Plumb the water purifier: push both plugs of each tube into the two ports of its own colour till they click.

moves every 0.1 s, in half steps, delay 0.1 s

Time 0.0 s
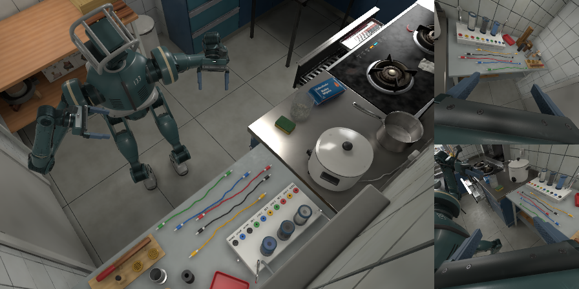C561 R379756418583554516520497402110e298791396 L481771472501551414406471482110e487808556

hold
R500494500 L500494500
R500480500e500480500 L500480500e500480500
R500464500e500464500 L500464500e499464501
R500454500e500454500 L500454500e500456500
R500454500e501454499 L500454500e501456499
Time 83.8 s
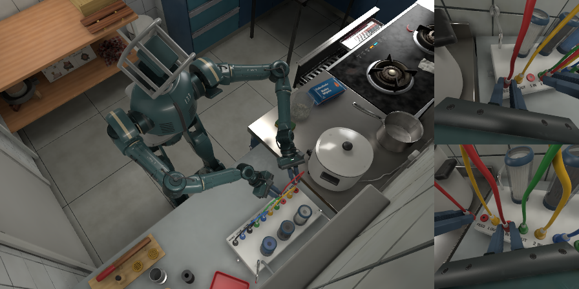C561 R552835368570565471463500407014e445779364 L572834385524564427405500469014e554773495

R522510493 L506510481
R518510495 L505512486
R513512495 L502516491
R506518497 L501518496
R501520499 L500520500501498501500
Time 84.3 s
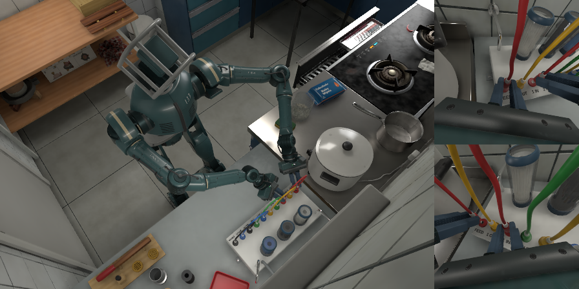C561 R557838366570565471463500407014e448782368 L573837381524564427405500469014e554775490

R499520501501500501500 L500520503
R499522501 L499520504504500501500
R499522501502500504500 L500522506
R499520501
hold
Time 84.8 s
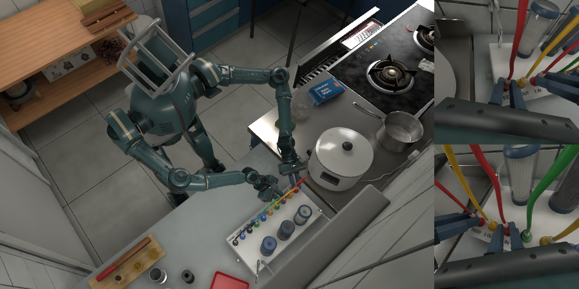C561 R557841366571564471463500407014e448783369 L573839381524564427405500469014e554776490

hold
R497524500 L500524506506500503500
R494532500503500506500 L500534506509500502500
R494538500 L499540507510498504500
R497542500503500508500 L499548510512498505500
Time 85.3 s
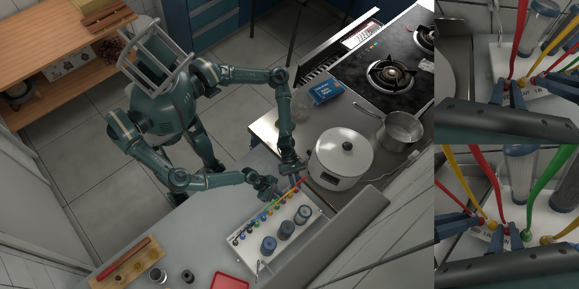C561 R557842366571564471463500407014e448784369 L573840381524565428405500468014e554777489

R497540500 L499550510
R496544499 L499554510513500504500
R496546499505500510500 L499556513
R496548499 L499558513514500505500
hold
hold
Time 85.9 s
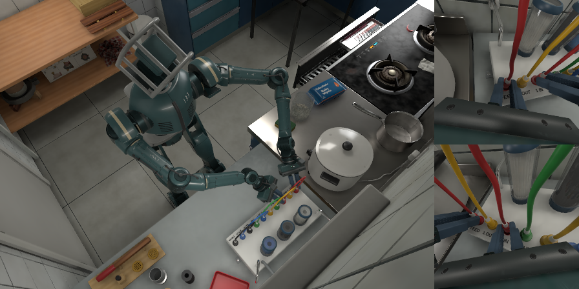C561 R557842366572563471463499407014e448785370 L573841381524564427405500468014e554777489

R499532499506502508500 L500540508510500504500e501498490
R500518500504502504500 L499522504506500503500e501494496
R503506500503500503500 L501506501501500501500
R503496500503500500500 L501496499500500500500
R503494500 L501492499
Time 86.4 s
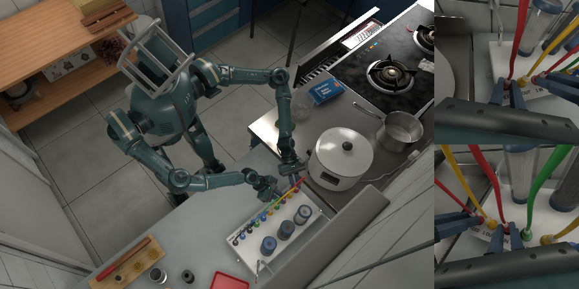C561 R557842366571564471463500407014e447784368 L573841381524564427405500469014e554777490

hold
hold
R504496501500500497515 L500494500497500500515
R503498500 L500496500
R501500501500500500500 L500498500
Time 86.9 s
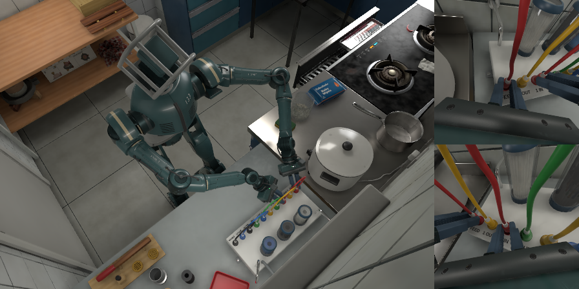C561 R557842366572564472463500407025e447784369 L574840381524564427405500469024e554776490

hold
hold
hold
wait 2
R500502500
L500504500
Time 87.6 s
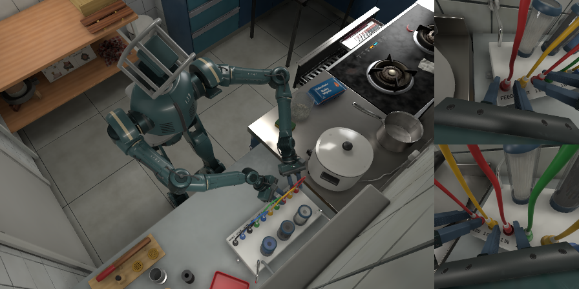C561 R557842366571564472463500407029e448784369 L573841381524564427405500469029e554776490

hold
hold
hold
R496496502 L497496506
R487490505 L496490513
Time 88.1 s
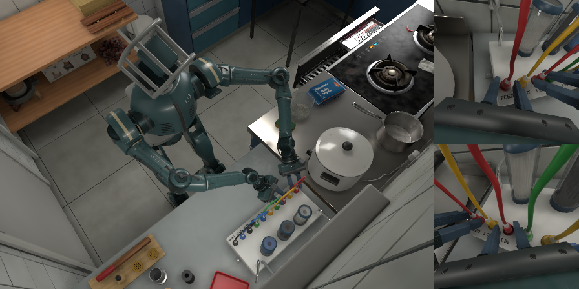C561 R556841367571564472463500407029e447784369 L573840382524564427405499469029e554777490

R475480510e483480474 L491480524
R462470515e476474464 L485470538
R450462525e471470460 L477462552
R439458534 L469456567
R431458543 L463454577
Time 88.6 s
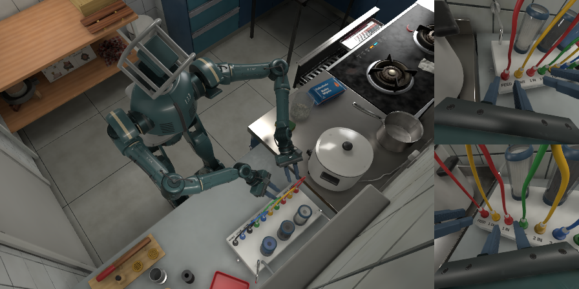C561 R544832374571564472463500407029e440777359 L567831395524564427405500468029e553773504

R426456549 L460458580
R431460546 L462462571
R441466538e479478481 L467468560501500501500
R459478527e488482489 L477478544
R475486518 L486488528
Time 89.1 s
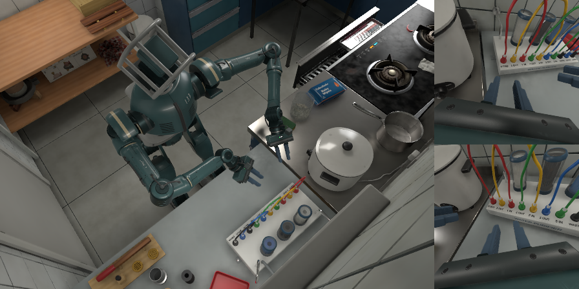C561 R529823384571564472463500407029e433772353 L559822412524564427405500468029e546769524

R488496508 L495496512
hold
L500500500
R501500501
hold
hold
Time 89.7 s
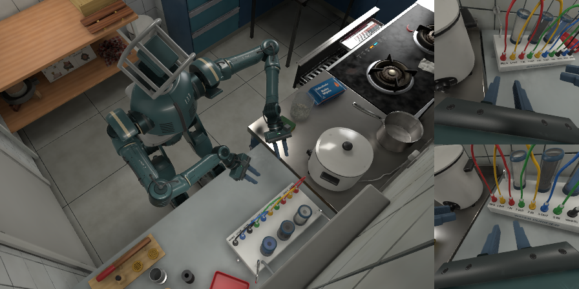C561 R528823385571564472463500407029e433772352 L558822413524565427405499469029e545769525

hold
L501500499
hold
hold
hold
hold
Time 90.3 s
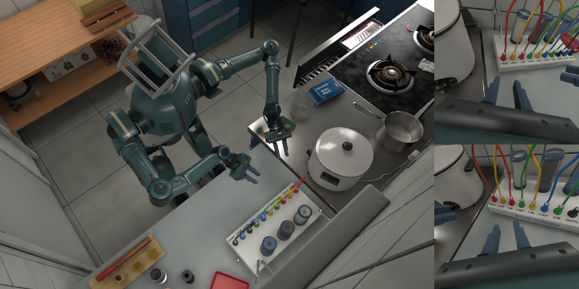C561 R528823385571564472463500407029e433772352 L558822412524565427405499468029e545769525

hold
hold
hold
hold
hold
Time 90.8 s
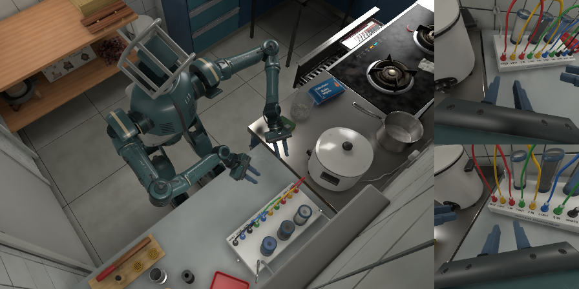C561 R528823385571564472463500407029e433772352 L558822412524565427405499469029e545769525

done
